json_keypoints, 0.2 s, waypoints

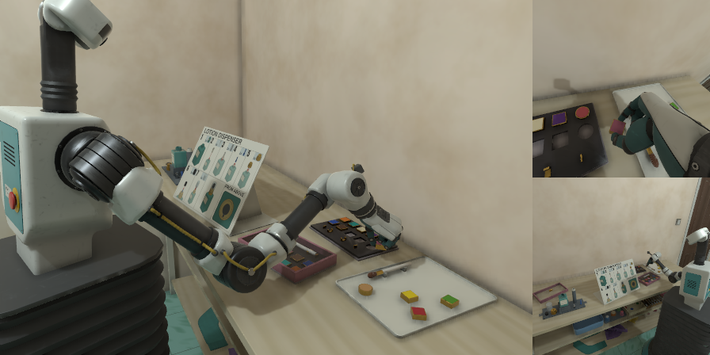R 647 -401 61, 31 25 -92, 52 -85 -5, 12, tips 15 28 124, 15 65 125, 7 45 63, -10 42 56, -22 42 51. Base. Camera -221 -853 534, 67 68 -30, 72 -70 1
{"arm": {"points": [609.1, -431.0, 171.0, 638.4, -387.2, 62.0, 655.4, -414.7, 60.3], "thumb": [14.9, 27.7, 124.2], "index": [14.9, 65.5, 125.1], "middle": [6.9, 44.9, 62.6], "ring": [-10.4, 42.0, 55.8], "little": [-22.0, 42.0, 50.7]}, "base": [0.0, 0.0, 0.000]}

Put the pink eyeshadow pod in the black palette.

{"arm": {"points": [635.6, -404.5, 171.4, 657.9, -359.8, 61.9, 671.1, -374.7, 60.3], "thumb": [16.0, 41.4, 119.9], "index": [17.0, 51.8, 121.2], "middle": [6.9, 44.4, 62.9], "ring": [-10.6, 42.2, 55.6], "little": [-21.4, 41.7, 51.1]}}
